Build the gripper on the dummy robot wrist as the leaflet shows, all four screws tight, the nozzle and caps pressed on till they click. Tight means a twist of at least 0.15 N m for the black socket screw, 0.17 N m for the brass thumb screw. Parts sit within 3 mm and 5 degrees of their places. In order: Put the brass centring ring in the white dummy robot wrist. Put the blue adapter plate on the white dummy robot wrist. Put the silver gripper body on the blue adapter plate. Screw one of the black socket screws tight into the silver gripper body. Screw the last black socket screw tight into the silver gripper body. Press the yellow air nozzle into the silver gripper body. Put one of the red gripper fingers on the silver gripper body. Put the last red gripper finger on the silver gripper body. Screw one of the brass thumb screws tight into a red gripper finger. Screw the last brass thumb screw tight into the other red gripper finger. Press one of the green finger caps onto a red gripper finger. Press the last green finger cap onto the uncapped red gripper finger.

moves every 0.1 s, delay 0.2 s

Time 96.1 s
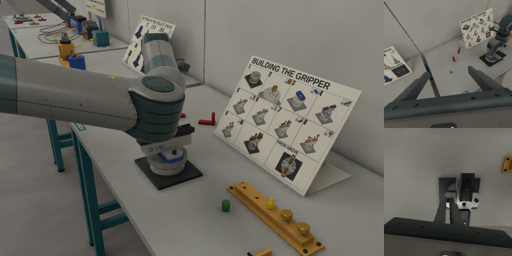C526 R476619476500600500528500404010e482560391 L397542556574566514515504401128e297550588

R500500498500577500500
R500500498500577500500
R500500498500573500514
R500500499500554500506
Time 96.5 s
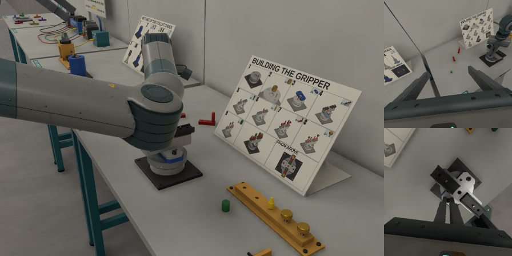C526 R476619476500600500447500415010e481565391 L397542556574566514515504401128e297550588

hold
hold
R499499499500500500500
R499499499500478500500
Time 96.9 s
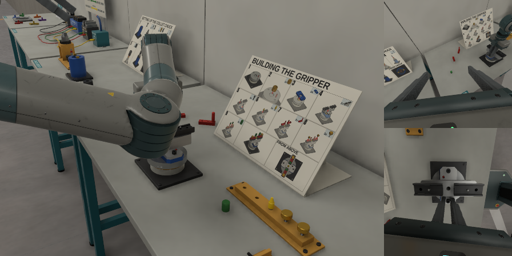C526 R477619475500600500407500464016e479568392 L398542556574566514515504401128e297550588

R499499498500454500500
R500499499500436500500
R500499499500427500500
R499499499500424500500
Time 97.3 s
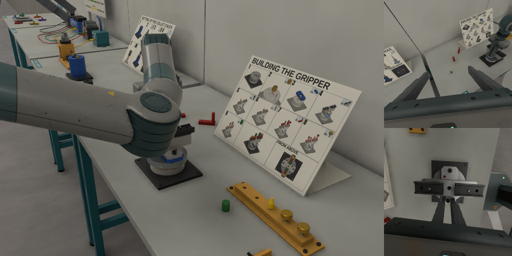C526 R476619476500600500413500451016e480567392 L397542556574566514515504401128e297550588

R499499499500423500500
R500498498501422500500
R499499499501422500500
R500499498501423500500
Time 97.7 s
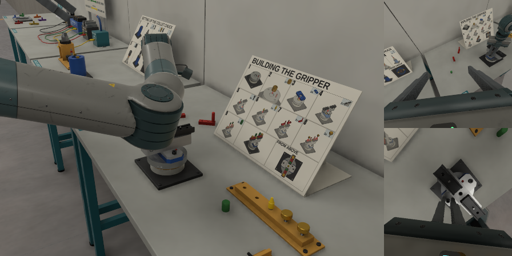C526 R476619476500600500475500403016e481563392 L398542556574566514515504401128e297550588

R500499499500423500500
R500499499500423500500
R500499499500423500500
R499499499501423500500
